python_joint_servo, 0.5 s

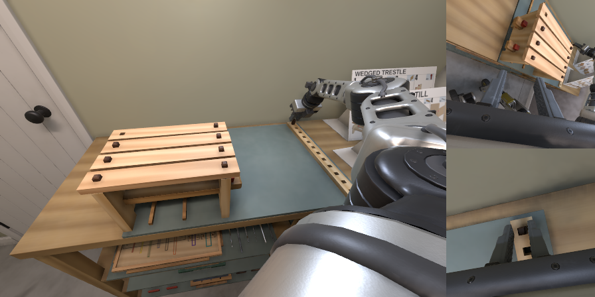R joints 82 77 -109 34 121 -45 -18, 404 -777 62, 42 -27 -87, -55 -84 0, 23. L joints 96 61 -70 103 -57 77 -149, 436 162 326, 13 -68 -72, -33 -72 62, 44. Torso joints 460. Base. Camera 104 -56 463, 57 -51 -64, -66 -75 0
right.servo_j([1.429, 1.337, -1.899, 0.585, 2.111, -0.788, -0.307])
right.gripper.move(0.023)
left.servo_j([1.681, 1.064, -1.225, 1.800, -0.993, 1.340, -2.604])
left.gripper.move(0.044)
torso.move(0.460)
base.move(0.000, 0.000, 0.000)

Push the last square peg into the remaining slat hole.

right.servo_j([1.466, 1.352, -1.899, 0.606, 2.069, -0.805, -0.287])
right.gripper.move(0.000)
left.servo_j([1.681, 1.065, -1.225, 1.800, -0.993, 1.340, -2.605])
